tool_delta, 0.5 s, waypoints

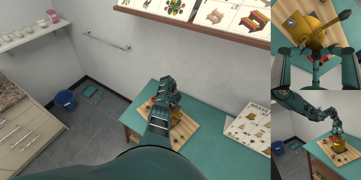R 249 748 442, 0 100 0, -91 0 42, 26, tips 0 -21 136, 19 11 135, -18 11 135. Base. Camera 918, 0 79 62, 100 0 0

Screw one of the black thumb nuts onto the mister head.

R501500500500500384501t500498501i499499502m500501502 B500500500
